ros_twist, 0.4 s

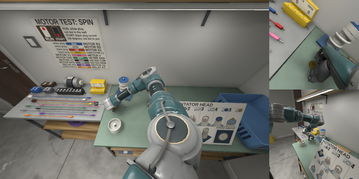R 508 -341 8, 1 -1 -100, 56 -83 1, 27, tips 16 18 107, 16 76 108, 7 44 74, -10 40 66, -21 39 59. Base. Head -55 45. Camera 100 -72 692, 40 -58 -71, -82 -57 0

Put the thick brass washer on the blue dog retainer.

twist: {linear: {x: 0.000, y: 0.001, z: -0.030}, angular: {x: 0.00, y: 0.00, z: 0.00}}
gripper: {position: 0.027}
thumb: {thumb_x: 0.000, thumb_y: 0.000, thumb_z: 0.000}
index: {index_x: 0.000, index_y: 0.000, index_z: 0.000}
middle: {middle_x: 0.000, middle_y: 0.000, middle_z: 0.000}
ring: {ring_x: 0.000, ring_y: 0.000, ring_z: 0.000}
little: {little_x: 0.000, little_y: 0.000, little_z: 0.000}
cmd_vel: {linear: {x: 0.000, y: 0.000}, angular: {z: 0.000}}
head: {pan: 0.00, tilt: 0.00}
